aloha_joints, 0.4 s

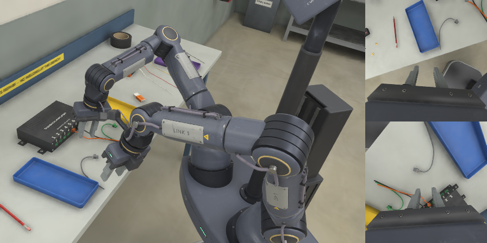R joints -111 -43 -96 106 -71 78 -65, 450 -342 80, 17 -7 -98, 98 15 16, 29. L joints -26 29 21 98 -35 52 -7, 436 -63 163, 29 -21 -93, -91 -37 -20, 39. Torso joints 481. Camera 626 579 854, -40 -70 -59, -91 39 16
[-0.456, 0.513, 0.359, 1.713, -0.614, 0.900, -0.129, 0.35, -1.946, -0.745, -1.679, 1.849, -1.240, 1.357, -1.140, 0.26, 0.481]

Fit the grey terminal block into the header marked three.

[-0.456, 0.513, 0.359, 1.713, -0.614, 0.900, -0.129, 0.35, -2.037, -0.833, -1.677, 1.774, -1.188, 1.520, -1.704, 0.26, 0.481]
